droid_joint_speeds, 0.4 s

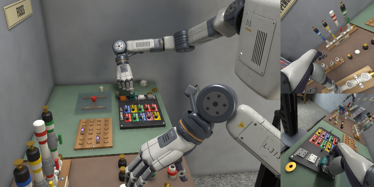R joints 33 53 -29 64 95 -97 -90, 470 -431 57, -17 0 -99, 2 100 0, 12, tips 15 28 124, 15 65 125, 7 45 64, -10 42 57, -22 42 52. L joints 16 53 -11 130 41 -89 37, 471 298 204, 0 1 -100, -100 0 0, 96, tips 15 12 123, 21 -106 124, 4 -106 125, -13 -107 122, -28 -104 102. Torso joints 752. Base. Camera 557 707 629, -10 -88 -46, -99 11 0

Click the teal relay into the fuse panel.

[-0.01, 0.00, 0.00, -0.02, 0.00, 0.00, -0.02, 1.00, 0.000, 0.000, 0.000, 0.000, 0.000, 0.000, 0.000, 0.001, -0.003, 0.000, 0.003, -0.002, -0.002, 0.001, -0.003, 0.01, -0.01, -0.01, 0.00, 0.00, -0.01, 0.00, 0.00, 0.000, 0.000, 0.000, 0.000, 0.000, 0.000, 0.000, 0.000, 0.000, 0.000, 0.000, 0.000, 0.000, 0.000, 0.000, 0.000, 0.000, 0.000, 0.000]
